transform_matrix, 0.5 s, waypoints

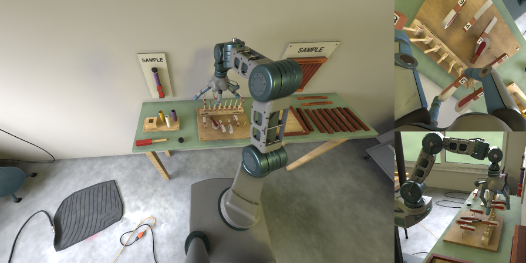R 596 48 120, 2 1 -100, -7 100 1, 160, tips 0 -126 136, 26 0 160, 0 124 138, -83 0 159. Base. Camera 12 163 645, 57 0 -82, -1 -100 0
matrix: -0.997 -0.070 0.019 0.596 -0.070 0.998 0.007 0.048 -0.019 0.005 -1.000 0.120; gripper: 0.160; thumb: 0.000 -0.126 0.136; index: 0.026 0.000 0.160; middle: 0.000 0.124 0.138; ring: -0.083 0.000 0.159
base: 0.000 0.000 0.000

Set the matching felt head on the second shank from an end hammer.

matrix: -0.997 -0.070 0.019 0.596 -0.070 0.998 0.006 0.048 -0.019 0.005 -1.000 0.114; index: 0.034 0.000 0.160; middle: 0.000 0.126 0.136; ring: -0.085 0.000 0.160
